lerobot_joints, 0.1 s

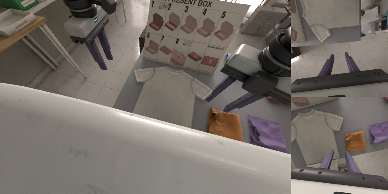R joints 115 49 -100 129 -71 87 -77, 328 -174 962, 0 0 -100, -42 -91 0, 46. L joints 118 57 -108 115 -74 89 -34, 400 250 963, 0 0 -100, -100 0 0, 46. Torso joints 315. Base. Head 15 62. Camera 132 16 1265, 45 12 -88, 26 -97 0
{"right_j1.pos": 115.3, "right_j2.pos": 49.2, "right_j3.pos": -99.8, "right_j4.pos": 129.2, "right_j5.pos": -71.2, "right_j6.pos": 87.2, "right_j7.pos": -77.1, "right_grip.pos": 36, "left_j1.pos": 118.0, "left_j2.pos": 56.6, "left_j3.pos": -107.9, "left_j4.pos": 115.5, "left_j5.pos": -73.8, "left_j6.pos": 88.9, "left_j7.pos": -33.8, "left_grip.pos": 36, "t1.pos": 315.0, "forward.pos": 0.0, "left.pos": 0.0, "turn_left.pos": 0.0, "pan.pos": 15.0, "tilt.pos": 62.1}

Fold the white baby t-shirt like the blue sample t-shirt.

{"right_j1.pos": 115.3, "right_j2.pos": 49.1, "right_j3.pos": -99.8, "right_j4.pos": 129.1, "right_j5.pos": -71.2, "right_j6.pos": 87.3, "right_j7.pos": -77.0, "right_grip.pos": 36, "left_j1.pos": 118.1, "left_j2.pos": 56.9, "left_j3.pos": -107.9, "left_j4.pos": 115.6, "left_j5.pos": -73.9, "left_j6.pos": 88.8, "left_j7.pos": -33.9, "left_grip.pos": 36, "t1.pos": 315.0, "forward.pos": 0.0, "left.pos": 0.0, "turn_left.pos": -1.8, "pan.pos": 15.0, "tilt.pos": 62.1}
